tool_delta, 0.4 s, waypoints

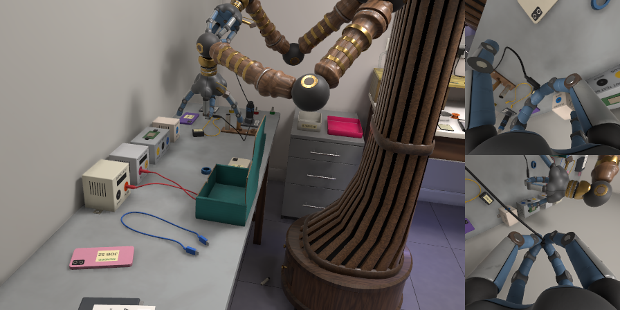R -65 267 1682, -44 59 -68, -67 -72 -19, 10, tips 0 -14 179, 15 2 179, 0 16 180, -16 -2 179. L -58 518 1478, 4 97 23, -16 23 -96, 0, tips 0 7 163, 116 0 177, 0 -8 163, -119 0 176. Base. Camera 1465, 2 42 91, 100 -5 0

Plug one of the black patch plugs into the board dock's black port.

R504506509516477493491t500515491i480498488m500477486r520502488 L477506402525500501500t500488489i500500499m500518484r500500500 B500500500
